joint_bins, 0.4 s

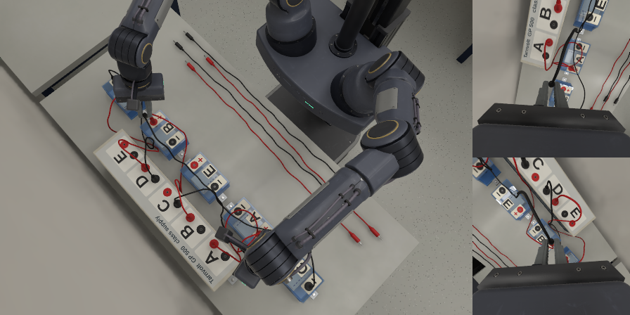R joints 10 37 31 73 -37 70 -30, 593 -177 247, 20 10 -97, 80 -59 11, 11. L joints 8 50 18 39 -29 90 -76, 646 271 252, 6 -10 -99, -98 -20 -4, 11. Torso joints 513. Base. Camera 690 268 1131, -20 -21 -96, -73 68 0

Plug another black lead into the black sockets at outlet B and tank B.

158 120 136 182 148 51 145 1 128 148 149 130 163 97 148 1 128 128 128 128
